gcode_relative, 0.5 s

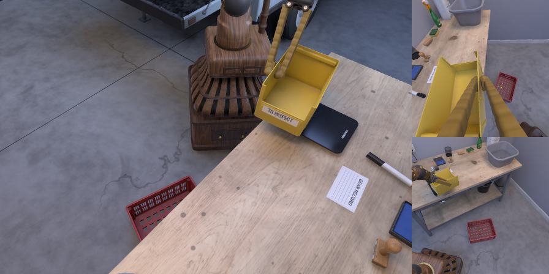R 759 -3 1074, 54 -32 -78, -53 -85 -2, 2. Camera 1402 -257 1587, -62 5 -78, 7 100 1

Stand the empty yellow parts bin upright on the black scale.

G91 G1 X31.2 Y87.3 Z-23.2 A1.0 B-1.1 C1.2 S0.0
